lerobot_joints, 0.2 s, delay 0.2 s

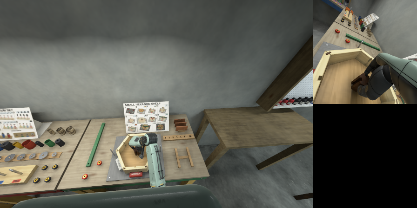R joints -98 7 104 29 -86 -48, -94 463 88, -1 1 -100, -87 50 1, 22, tips 19 28 148, 20 84 150, 8 54 76, -13 52 67. Torso joints 755. Base. Head 86 42. Camera 36 83 902, 5 74 -67, 100 -7 0
{"j1.pos": -97.7, "j2.pos": 6.9, "j3.pos": 103.9, "j4.pos": 28.8, "j5.pos": -85.8, "j6.pos": -47.9, "grip.pos": 19, "thumb_x.pos": 19.4, "thumb_y.pos": 28.2, "thumb_z.pos": 148.3, "index_x.pos": 19.8, "index_y.pos": 84.2, "index_z.pos": 150.2, "middle_x.pos": 8.0, "middle_y.pos": 54.3, "middle_z.pos": 75.9, "ring_x.pos": -13.4, "ring_y.pos": 52.2, "ring_z.pos": 67.2, "t1.pos": 754.5, "forward.pos": 0.0, "left.pos": 0.0, "turn_left.pos": 0.0, "pan.pos": 86.0, "tilt.pos": 42.0}

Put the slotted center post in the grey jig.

{"j1.pos": -97.7, "j2.pos": 6.9, "j3.pos": 103.8, "j4.pos": 28.8, "j5.pos": -85.7, "j6.pos": -48.0, "grip.pos": 26, "thumb_x.pos": 19.4, "thumb_y.pos": 20.3, "thumb_z.pos": 148.3, "index_x.pos": 19.8, "index_y.pos": 91.4, "index_z.pos": 149.5, "middle_x.pos": 8.0, "middle_y.pos": 53.8, "middle_z.pos": 79.4, "ring_x.pos": -13.4, "ring_y.pos": 51.2, "ring_z.pos": 70.2, "t1.pos": 754.4, "forward.pos": 0.1, "left.pos": 0.0, "turn_left.pos": 0.0, "pan.pos": 85.9, "tilt.pos": 42.0}
